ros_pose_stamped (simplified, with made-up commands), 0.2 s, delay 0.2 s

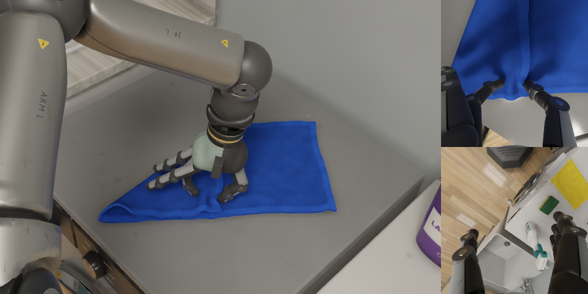R 552 21 1183, 0 0 -100, 0 100 0, 126, tips 0 -75 145, 23 74 147, 0 74 147, -23 74 147. L 264 663 876, -13 2 -99, 98 -12 -13, 34, tips 0 26 145, 23 -99 132, 0 -25 146, -23 -102 129. Camera 258 -8 1656, 2 71 -70, 100 2 5
right_pose: {position: {x: 0.5517, y: 0.0213, z: 1.1830}, orientation: {x: 0.000, y: -1.000, z: 0.002, w: 0.001}}
right_gripper: {position: 0.1261}
right_thumb: {thumb_x: 0.0000, thumb_y: -0.0753, thumb_z: 0.1451}
right_index: {index_x: 0.0230, index_y: 0.0736, index_z: 0.1467}
right_middle: {middle_x: 0.0000, middle_y: 0.0736, middle_z: 0.1467}
right_ring: {ring_x: -0.0230, ring_y: 0.0736, ring_z: 0.1467}
left_pose: {position: {x: 0.2643, y: 0.6633, z: 0.8765}, orientation: {x: -0.746, y: -0.663, z: 0.042, w: 0.052}}
left_gripper: {position: 0.0336}
left_thumb: {thumb_x: 0.0000, thumb_y: 0.0258, thumb_z: 0.1453}
left_index: {index_x: 0.0230, index_y: -0.0991, index_z: 0.1323}
left_middle: {middle_x: 0.0000, middle_y: -0.0255, middle_z: 0.1465}
left_ring: {ring_x: -0.0230, ring_y: -0.1024, ring_z: 0.1293}

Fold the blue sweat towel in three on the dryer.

right_pose: {position: {x: 0.5516, y: 0.0212, z: 1.1830}, orientation: {x: 0.000, y: -1.000, z: 0.001, w: 0.000}}
left_pose: {position: {x: 0.2642, y: 0.6632, z: 0.8765}, orientation: {x: -0.746, y: -0.663, z: 0.042, w: 0.052}}
left_gripper: {position: 0.0179}
left_thumb: {thumb_x: 0.0000, thumb_y: 0.0166, thumb_z: 0.1453}
left_index: {index_x: 0.0230, index_y: -0.1029, index_z: 0.1286}
left_middle: {middle_x: 0.0000, middle_y: -0.0176, middle_z: 0.1465}
left_ring: {ring_x: -0.0230, ring_y: -0.1024, ring_z: 0.1294}
